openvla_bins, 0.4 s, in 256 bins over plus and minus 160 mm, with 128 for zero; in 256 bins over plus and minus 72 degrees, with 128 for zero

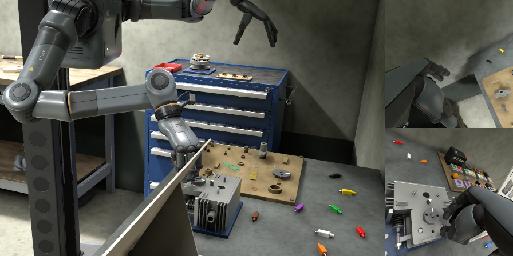R -15 109 999, -3 95 32, 52 29 -80, 13, tips 17 32 124, 25 62 124, 6 61 125, -13 40 66. L 204 -283 1373, -4 95 32, -99 -7 7, 96, tips 17 13 122, 29 -106 123, 6 -107 125, -18 -107 121. Base. Camera 522, 4 -95 -32

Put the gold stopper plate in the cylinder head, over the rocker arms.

128 122 126 128 128 128 32 128 129 128 128 128 128 128 128 128 128 128 128 128 128 128 128 128 128 255 128 128 128 128 128 128 128 128 128 128 128 128 128 128 128
